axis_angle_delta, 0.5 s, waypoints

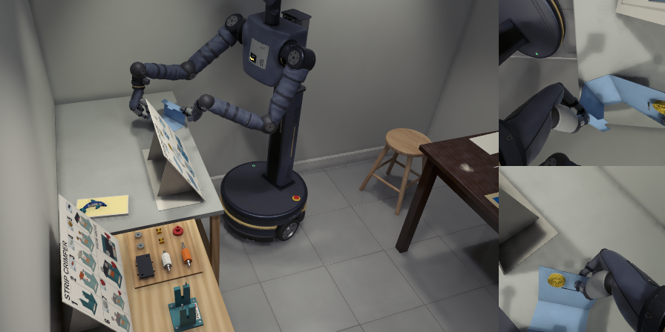R 626 -200 88, -43 26 -86, 89 -2 -45, 0, tips 15 39 124, 17 51 125, 6 45 63, -10 43 56, -22 42 51. L 460 -150 84, 21 -97 -14, 38 -6 92, 0, tips 15 -38 125, 17 -49 125, 6 -45 63, -10 -43 56, -22 -42 51. Base. Camera 1489 1488 1257, -53 -58 -62, -76 64 5

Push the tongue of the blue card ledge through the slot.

right position: 0.0 0.0 0.0; gripper: 0.0; thumb: 0.1 0.9 -0.3; index: 0.0 -0.9 -0.4; middle: 0.0 0.0 0.0; ring: 0.0 0.0 0.0; little: 0.1 -0.1 0.1
left position: 0.8 0.1 0.1; rotation: 0.20 -0.98 -0.05 5.2; thumb: 0.4 -1.9 -0.7; index: 0.2 1.2 -0.5; middle: 0.0 0.0 0.0; ring: 0.0 0.1 0.0; little: 0.0 0.0 0.0
base: 0.0 0.0 0.0
